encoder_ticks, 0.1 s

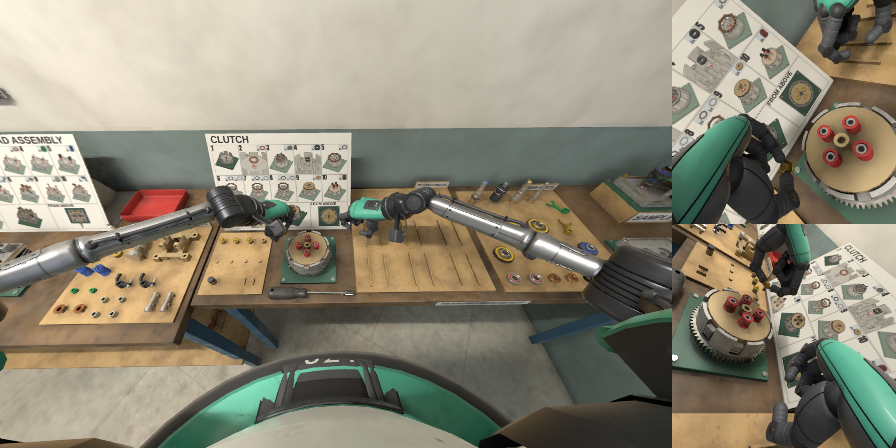R joints 44 47 -67 95 81 -36 -30, 468 -78 72, 8 16 -98, 46 87 18, 14, tips 17 26 106, 17 68 108, 6 43 74, -10 40 66, -21 39 60. L joints 54 53 -79 108 44 -47 34, 463 123 89, 0 0 -100, -86 51 0, 5, tips 18 -32 106, 18 -60 108, 6 -44 65, -10 -41 58, -21 -41 52. Torso joints 412. Base. Head -3 51. Camera 80 -4 596, 62 -3 -78, -5 -100 0
2546,2579,1289,3131,2965,1634,1704,14,17,26,106,17,68,108,6,43,74,-10,40,66,-21,39,60,2666,2653,1153,3278,2551,1512,2437,5,18,-32,106,18,-60,108,6,-44,65,-10,-41,58,-21,-41,52,412,0,0,2048,2014,2627

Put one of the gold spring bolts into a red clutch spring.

2546,2579,1289,3131,2965,1634,1703,14,17,26,106,17,68,108,6,44,74,-10,40,66,-21,39,60,2636,2580,1167,3324,2421,1391,2607,0,18,-36,105,19,-56,106,6,-44,65,-10,-41,58,-21,-40,53,412,0,0,2048,2014,2626
